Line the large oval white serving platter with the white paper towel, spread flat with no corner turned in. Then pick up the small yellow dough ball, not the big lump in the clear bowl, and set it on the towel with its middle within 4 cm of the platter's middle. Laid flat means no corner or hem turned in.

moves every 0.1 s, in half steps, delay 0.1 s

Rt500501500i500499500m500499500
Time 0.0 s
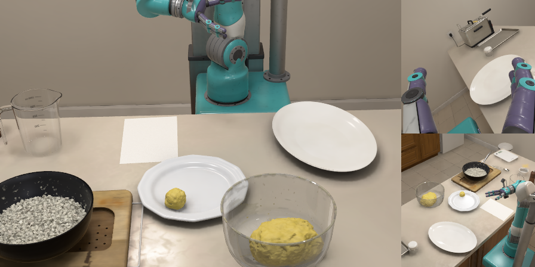C532 R511649638593507463464542417106t500437622i510562623m490562623e510624693

R492508493501496506500t500509500i500491500m500491500
R479522486504488516500t500512500i500488500m500488500
R464540474509480529500t500511500i500489500m500489500
R451554463511474542500t500509499i500490499m500490499
R444562457513470550500t500507499i500490499m500490499
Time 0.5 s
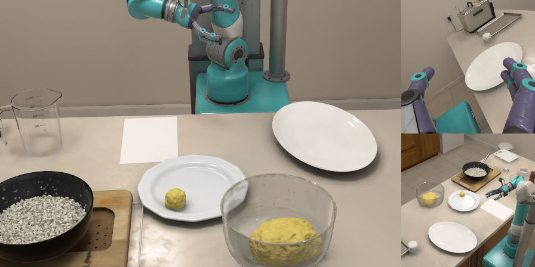C532 R505656634594523474467540415087t500449623i510550624m490550624e504624689

R442566458509470552500t500506500i500489500m500489500
R444566457506472554500t500506500i500488500m500488500
R444566457504472554500t500506500i500488500m500488500
R444566457501472554500t500507500i500488500m500488500
R442568458498472556500t500508500i500488500m500488500
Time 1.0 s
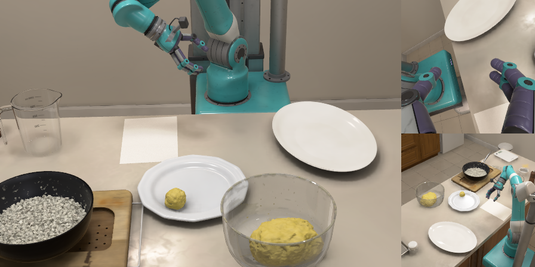C532 R489675623575567502474532409061t500458622i510534623m490534623e491630672

R444568457493472556500t500509500i500488500m500488500
R445568459490472555500t500509500i500490500m500490500
R451562463486474555500t500510500i500495500m500495500
R459554470483472554500t500512500i500496500m500496500
R458560472481472550500t500506500i500499500m500499500
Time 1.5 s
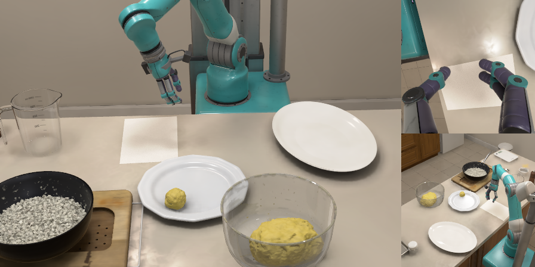C532 R475693613536593510486516402037t500469622i510521623m490521623e490634662

R450576465479476545500t500507498i500493498m500493498
R449580463483482532500t500504500i500499500m500499500
R456574471490488519500t500507498i500495499m500495499
R466562477494494510500t500514496i500491497m500491497
R476546484t500502500i500499500m500499500
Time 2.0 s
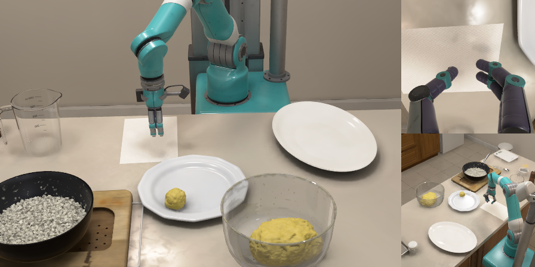C532 R461714603502600500504500400021t500481621i510516622m490516622e491636658

R485528492t500497502i500504501m500504501
Ri500507502m500507502
hold
hold
hold
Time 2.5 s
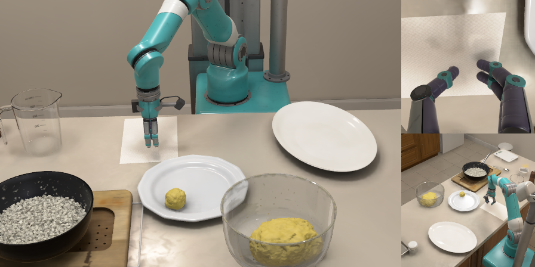C532 R458719601501600499504499400023t500481622i510518623m490518623e489639655

R497502499
R496506497
R495510498
R495510498
R495510498
R496510497
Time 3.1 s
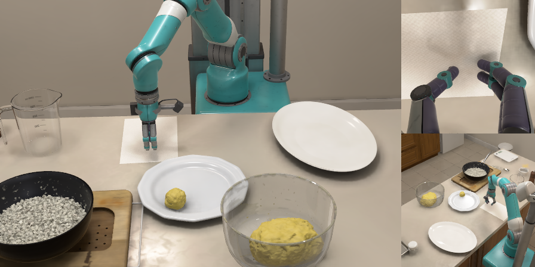C532 R457721601501600499504499400023t500481622i510518623m490518623e488640654

R495510498499500503500
R494508497
R495508498
R495510498
R495510498
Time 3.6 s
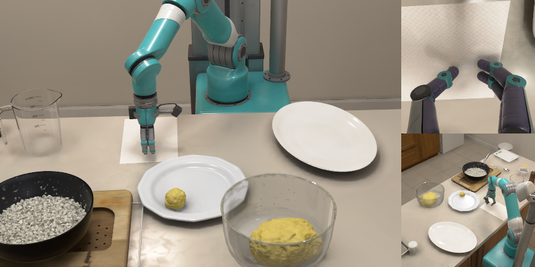C532 R456723600499600499504499400023t500481622i510518623m490518623e487641653

R495510496
R496510497
R500510500
R500500500
hold
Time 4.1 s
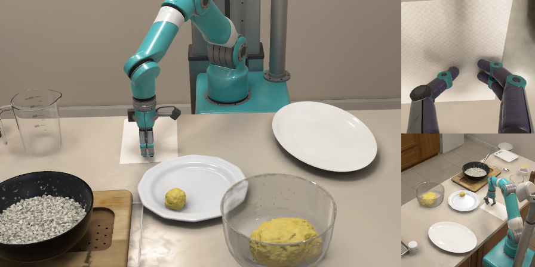C532 R455725600499600499504499400023t500481622i510519623m490518623e486642652

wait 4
R500502500
R500504500
R500508500t500499500
R500510500
R499500498
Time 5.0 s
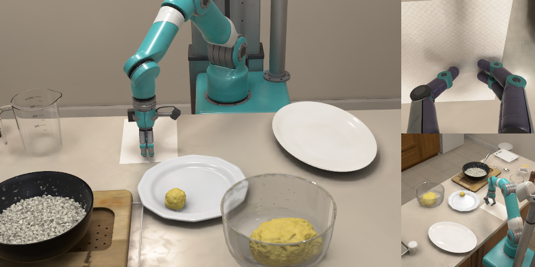C532 R455725600499600499504499400023t500481622i510519623m490518623e486642652

hold
hold
hold
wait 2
R500502500
R503504501500498500500
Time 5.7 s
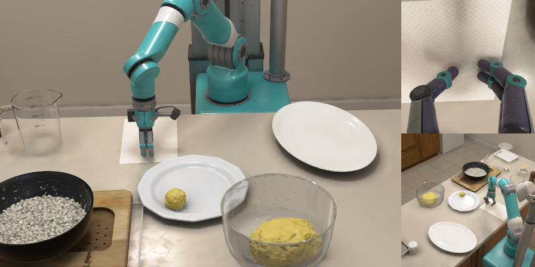C532 R455725600499600499504499400024t500480622i510519623m490518623e486642652

R516504505500488500500
R532504510501476497500
R553504515501464497500t500499501
R571502519500452500500
R577502523500446500500
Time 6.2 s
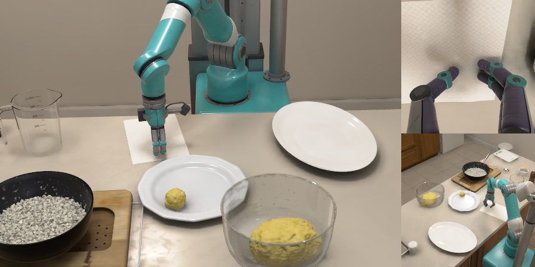C532 R463725602500600499525499403023t500481622i510519623m490518623e489639654

R577504523502446499500
R576504521502446499500
R579504522501446497500
R579504522501446497500t500498501
R577504523499446498500
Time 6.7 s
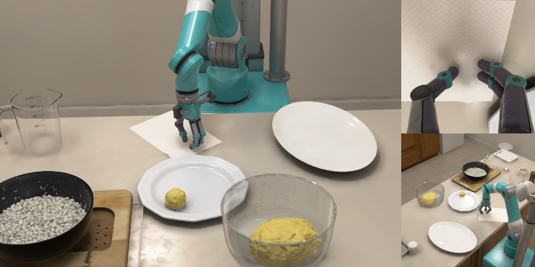C532 R484725608500600500569500428024t500481622i510519623m490518623e500633661

R577504523501446497500
R577504523501446497500
R579504522501450497500
R580504523501456497500t500501500
R577504523501474497500
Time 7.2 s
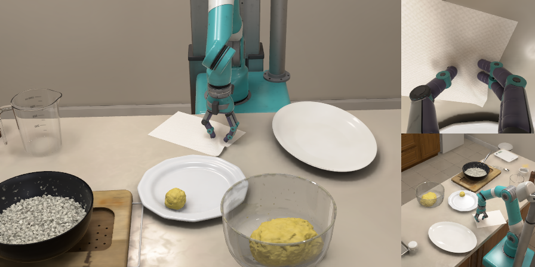C532 R505725614500600500595500469026t500478623i510519623m490518623e508629667

R572504521
R556504516t500502499
R541504510
R523504506t500502499
hold
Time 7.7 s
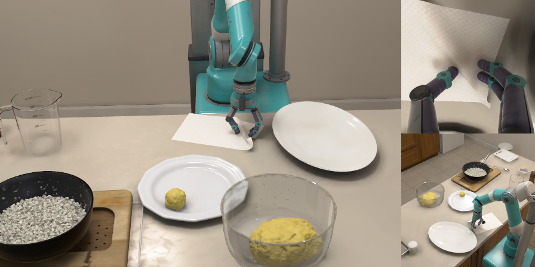C532 R520725619500600500597500476024t500480622i510518623m490518623e513628670

Rt500501500
R500502500500500500500
hold
Rt500500501
Rt500503501i500497501m500497501
Rt500504500i500496500m500496500
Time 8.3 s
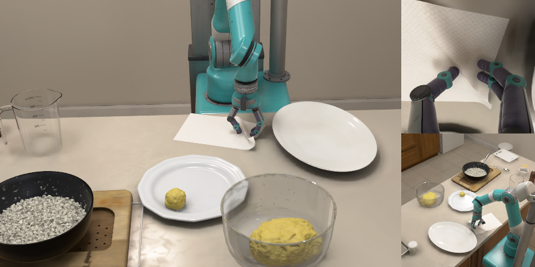C532 R520725619501600500597499476023t500481622i510518623m490518623e514628670

R500504500t500505500i500495500m500495500
Rt500505500i500494500m500494500
Rt500505500m500495500
Rt500505500i500495500m500495500
Rt500505500i500495500m500495500
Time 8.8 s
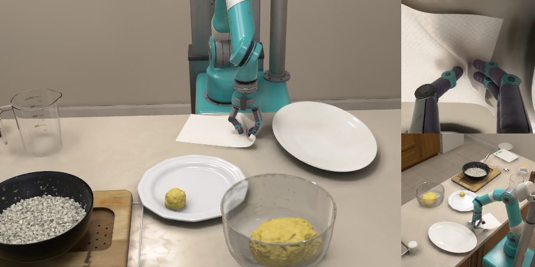C532 R520725619501600500597499476011t500487622i510512623m490512623e514628671

R500502500t500505500i500495500m500495500
Rt500504500i500495500m500495500
R500504500t500505500i500495500m500495500
Rt500505500i500495500m500495500
Rt500501500i500494500m500494500
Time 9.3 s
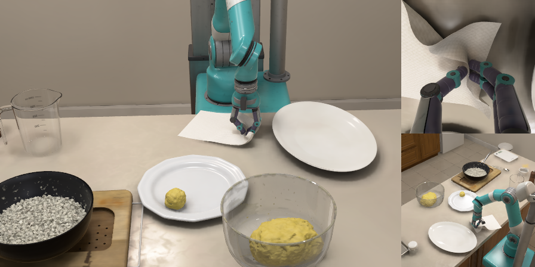C532 R520725619501600500597499476000t500492622i510507623m490507623e514628671

Rt500500499i500493499m500493499
R500504500t500504498i500497498m500496498
Rt500509497i500495497m500495497
Rt500513495i500493496m500493496
Rt500513495i500491496m500491496
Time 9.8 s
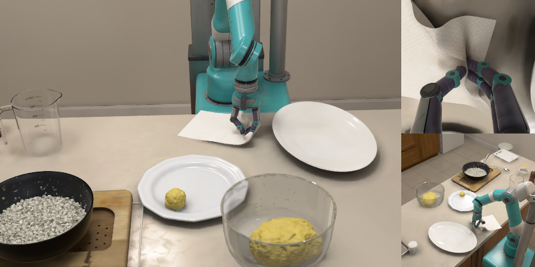C532 R520725619501600500597499476000t500491623i510505624m490505624e514628671

hold
hold
R500488500
R498474501
R496458500
R496446500
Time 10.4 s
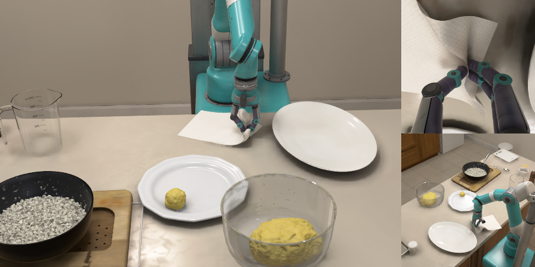C532 R520723619501600500597499476000t500492623i510505624m490506624e513627673

R496440500
R496444500
R496466502
hold
hold
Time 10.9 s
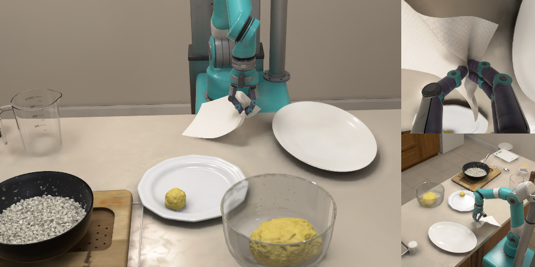C532 R519708620501600500597499476000t500492623i510505624m490506624e512625680

R499500498
hold
R506500499
R520502496
R537502489
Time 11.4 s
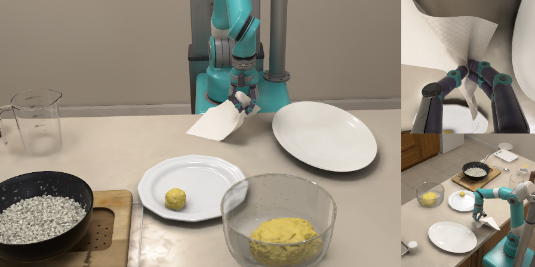C532 R519708619501600500597499476000t500492623i510505624m490506624e512625679

R557500484
R569500482
R572502482
R572504482
R574506481
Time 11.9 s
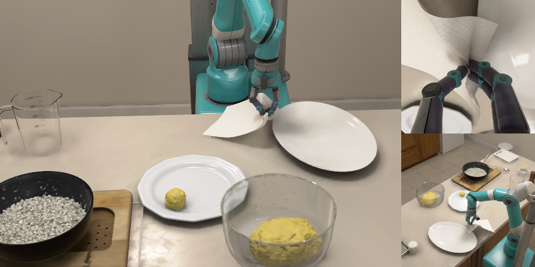C532 R535708615500600500597500476000t500492623i510505624m490506624e517627674

R574508481499498498500
R571514481
R569520482
R568524482
R566528483
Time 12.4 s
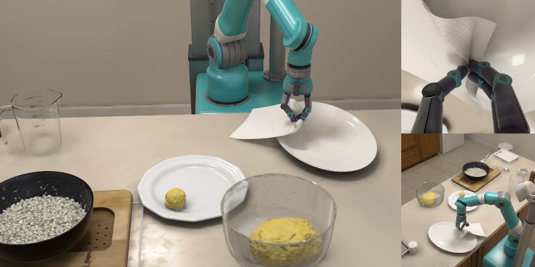C532 R554712610500600500597500477000t500492623i510505624m490506624e526632665

R566530483
R564530484
R554528487
R542524489
R532518492
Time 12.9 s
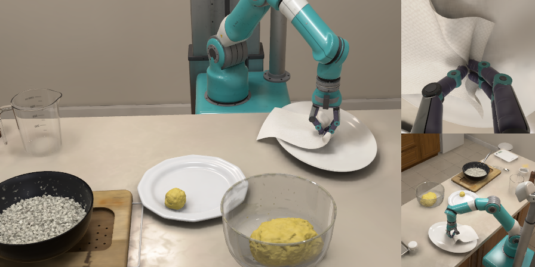C532 R572720606500600500597500477000t500492623i510505624m490506624e537639657

R522512495
hold
hold
hold
hold
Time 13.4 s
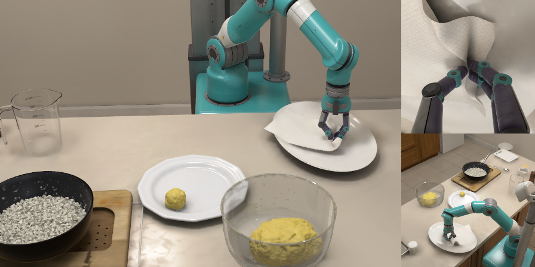C532 R577722605501600500597499477000t500492623i510505624m490506624e540642655

R500502500t500510495i500493497m500492496
R499502498500502500500t500497499i500506500m500505499
Rt500478500i500524501m500521500
Rt500473500i500530500m500526500
R498494501t500473499m500523500
R496488502t500484499i500517499m500518499
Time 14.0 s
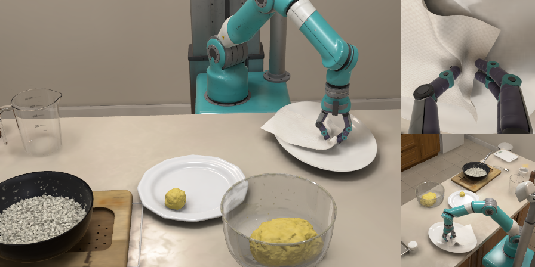C532 R577723605501600500597499476029t500477624i510521625m490520624e540642654

R492482502i500508499
R488480502
R486484503
R486488503
R489494501
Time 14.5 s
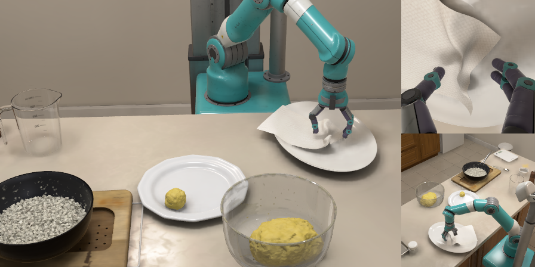C532 R574718605501600500597499476061t500462623i510537624m490537623e538640656

R492500502
R494504501
R495506503
R496504502
hold
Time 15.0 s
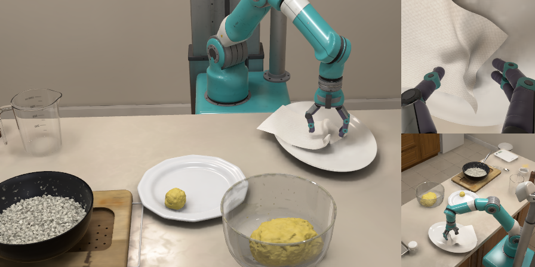C532 R572718606501600500597499476062t500461623i510537624m490538623e536639657

hold
R498502513500522500500
R492506524500544500500
R492512524500546500500
R494518519501534502500
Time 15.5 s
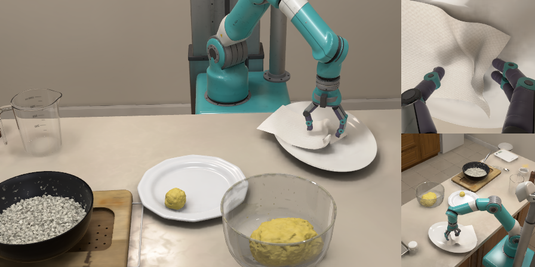C532 R571719609501600500592499461062t500461623i510537623m490538623e536638659

R497512508503518501500
R499504503
R498500501500502500500
hold
hold
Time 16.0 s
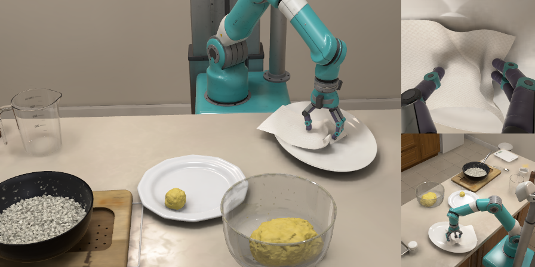C532 R570722611500600500584500446062t500461623i510537623m490538623e536637659

hold
R500502500
R500504500
R500506500
R500508500
R500510500
R500510500
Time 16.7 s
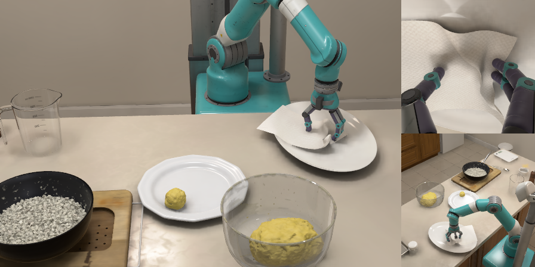C532 R570723611500600500584500446062t500461623i510537623m490538623e536638659

R500500500
hold
hold
hold
hold
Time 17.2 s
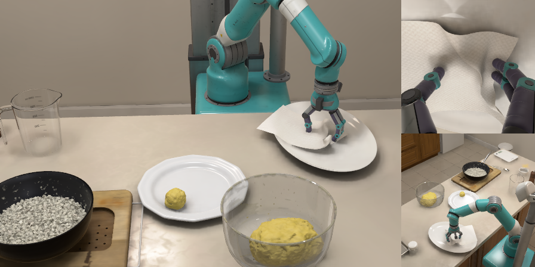C532 R570723611500600500584500446062t500461623i510538623m490538623e536638659

hold
Ri500501500
R500502500
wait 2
R499504498t500491500i500510500m500509500
Ri500512500m500511500
R502504495500508500500i500513499m500512499
R505504488500516500500i500509499m500508499
R508504480500528500500t500498499m500505499
R509502475500540500500i500499500m500499500
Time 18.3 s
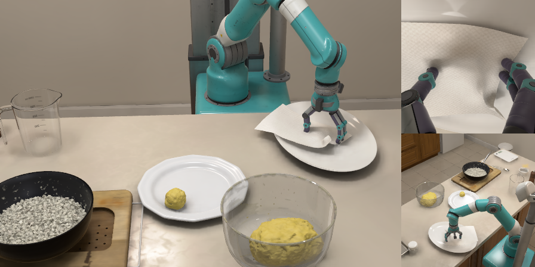C532 R571724610500600500582500442081t500453622i510549623m490548623e536638658

R511502474500544500500i500496501m500497501
R511502474500546500500m500496500
R510502472500546500500t500504501m500497501
R510502472500544500500t500509501i500494501m500494501
R510502477500538500500t500514501i500491501m500491501
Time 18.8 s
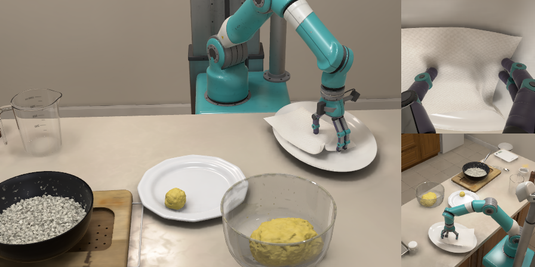C532 R574724603500600500551500414081t500452622i510548623m490547623e539643653

R508504480500532500500t500513500i500491501m500491501
R505504484500526500500t500508500m500494500
R502504487500518500500t500503500i500498500m500498500
R501504493500510500500t500499500
hold
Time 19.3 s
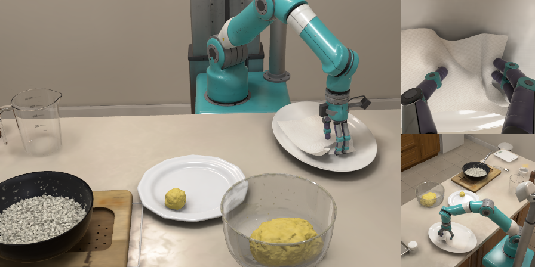C532 R576723598501600500526500403058t500466623i510539624m490538624e540646650

R500504500t500502499i500498499m500497499
Rt500501499m500498499
R500504500t500501500
R500500500
R500494500t500497500i500501500m500501500
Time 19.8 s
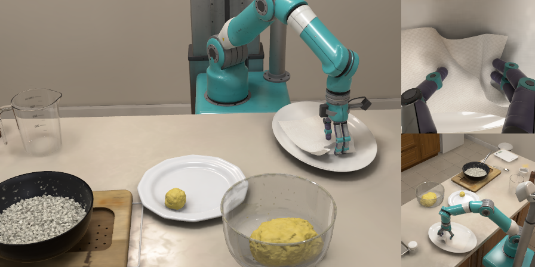C532 R576724598501600500524500403057t500466622i510537623m490537623e540646650

R499486503t500493500i500504500m500504500
R497482508t500492500i500505500m500505500
R496484514
R493490522
R494494523
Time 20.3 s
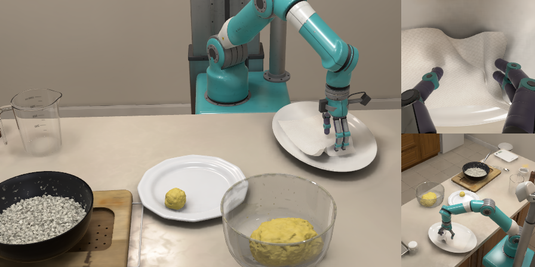C532 R575720600501600500524500403068t500459622i510541623m490541623e540644652

R497498515
hold
R500500500
hold
hold
R500504500
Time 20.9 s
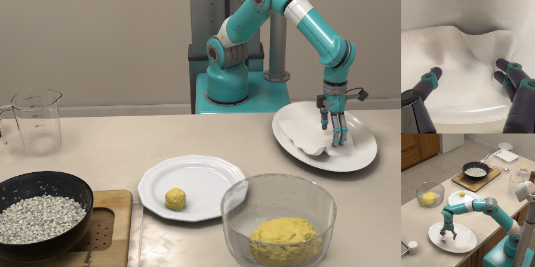C532 R574720603501600500524500403069t500458622i510542623m490541623e538642654

R499508498
R501510497
R502510499
R500510500
R500510500
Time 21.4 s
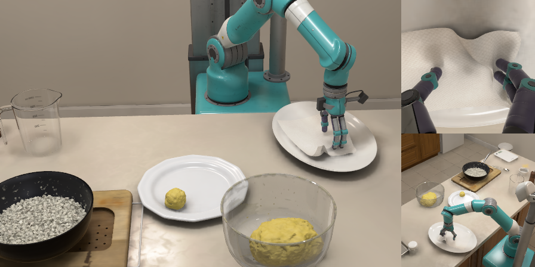C532 R575722603501600500524500403069t500458622i510542623m490541623e539643653

R500510500
R500510500
R500508500
R500500500
hold
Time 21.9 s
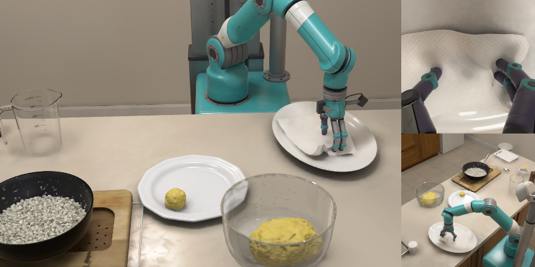C532 R575724603501600500524499403069t500458622i510542623m490541623e539643653

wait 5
R500502500
Rm500500501
hold
hold
hold
Rt500496500i500504500m500504500
Rt500487500i500512501m500515500
Rt500479500i500520500m500526498
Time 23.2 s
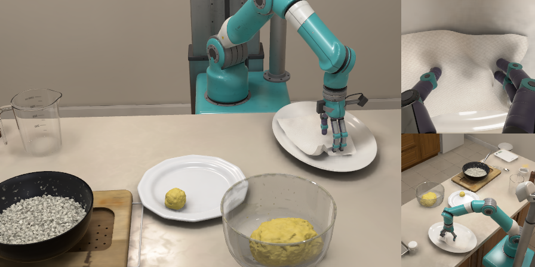C532 R575723603501600500524499403073t500456622i510544623m490543623e539643653

Ri500516500m500525496
Rt500488499i500510500m500519495
Rt500494499i500503500m500502500
Rt500497499i500501500m500495502
Rt500499499m500492503
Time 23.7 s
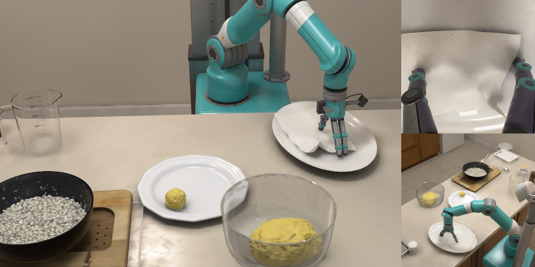C532 R575724603500600500524500403106t500434622i510563623m490570620e539643653

hold
Rt500501500
Rt500502501
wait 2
Rt500502501
hold
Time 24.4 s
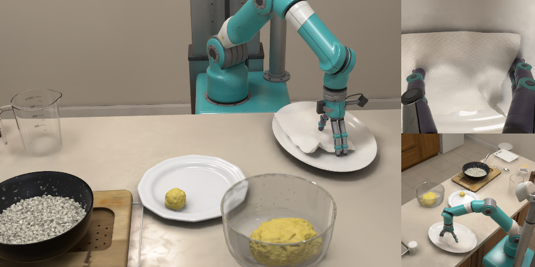C532 R575724603501600500524500403106t500435622i510563623m490563623e539643653

hold
Rt500502501
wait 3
R499490498
R498480496
R490472498
R481470503t500499500
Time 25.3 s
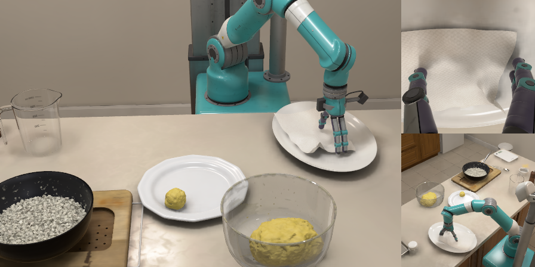C532 R574721602501600500524500403106t500437623i510563623m490563623e539643653

R470480507
R460492510
R456498512
R458498511
R474498507
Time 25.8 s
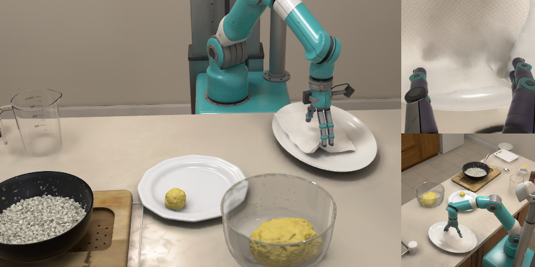C532 R565717605501600500524500403106t500436623i510563623m490563623e533638657

hold
R500500500
hold
Rt500505499i500496500m500495500
R501506502t500511500i500491501m500491501
R499510503t500507502i500495502m500494502
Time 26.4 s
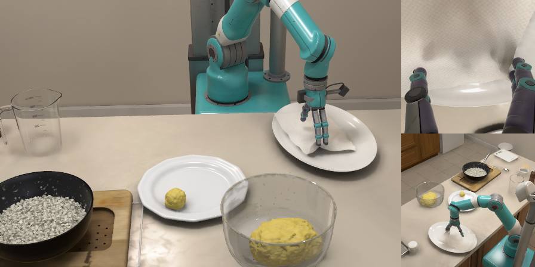C532 R563717605501600500524500403106t500437623i510562623m490562623e531636658

R499510503t500500499i500499500m500498500
R498510501t500501499i500498499m500497499
R498512501i500499499m500498499
R498512501t500503499i500498499m500497499
R500510500t500503500i500497500
